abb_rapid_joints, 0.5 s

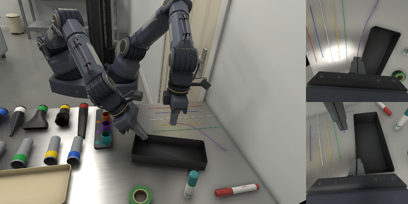R joints -44 74 -22 53 47 48 105, 549 276 35, 6 62 -78, 100 -10 0, 2. L joints 26 34 20 75 -32 72 -86, 529 375 89, 0 0 -100, 100 6 0, 1. Torso joints 481. Camera 1072 266 528, -83 5 -56, 1 100 7
T_ROB_R: MoveAbsJ [-44.1,74.2,-21.8,53.1,46.8,47.6,104.8], vmax, fine, tool0;
T_ROB_R: g_MoveTo 2.4;
T_ROB_L: MoveAbsJ [26.0,33.9,20.1,74.7,-32.4,72.4,-86.3], vmax, fine, tool0;
T_ROB_L: g_MoveTo 0.7;
Set_torso [481.5];

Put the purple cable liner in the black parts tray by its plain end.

T_ROB_R: g_MoveTo 0.0;
T_ROB_L: MoveAbsJ [23.3,34.1,20.5,64.7,-31.5,81.9,-88.7], vmax, fine, tool0;
T_ROB_L: g_MoveTo 3.6;
